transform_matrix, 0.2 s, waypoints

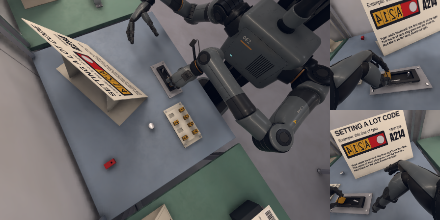R 374 -412 118, 22 70 -68, 88 -44 -16, 96, tips 17 -13 122, 29 106 123, 6 107 125, -18 107 121. L 400 -191 58, -3 -38 -92, -100 -2 5, 6, tips 16 -31 123, 25 -62 125, 6 -45 64, -14 -43 56. Base. Camera 713 -14 715, -27 -13 -95, -72 69 11
right matrix: 0.413 0.883 0.224 0.374 0.566 -0.441 0.696 -0.412 0.713 -0.160 -0.682 0.118; gripper: 0.096; thumb: 0.017 -0.013 0.122; index: 0.029 0.106 0.123; middle: 0.006 0.107 0.125; ring: -0.018 0.107 0.121
left matrix: 0.036 -0.999 -0.035 0.400 -0.925 -0.020 -0.379 -0.191 0.378 0.046 -0.925 0.058; gripper: 0.006; thumb: 0.016 -0.031 0.123; index: 0.025 -0.062 0.125; middle: 0.006 -0.045 0.064; ring: -0.014 -0.043 0.056
base: 0.000 0.000 0.000

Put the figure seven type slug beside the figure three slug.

right matrix: 0.412 0.883 0.224 0.374 0.566 -0.441 0.696 -0.411 0.713 -0.160 -0.682 0.118
left matrix: 0.050 -0.998 -0.042 0.400 -0.923 -0.030 -0.384 -0.190 0.382 0.058 -0.922 0.058; gripper: 0.000; thumb: 0.020 -0.045 0.119; index: 0.024 -0.049 0.120; middle: 0.006 -0.044 0.064; ring: -0.013 -0.043 0.057
